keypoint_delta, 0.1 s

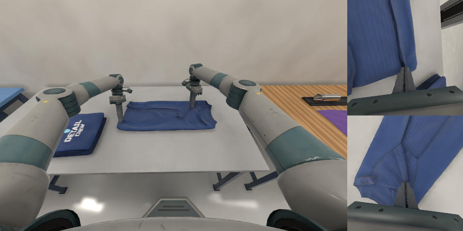R 135 594 630, 0 99 -15, -42 13 90, 4. L -356 604 496, 0 83 -55, 0 -55 -83, 3. Base. Head 0 48. Camera 1434, 0 75 67, 100 0 0

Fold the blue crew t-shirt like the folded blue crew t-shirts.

R500502502499501507503499499 L500499503499499497499504505 B500500500 E500499
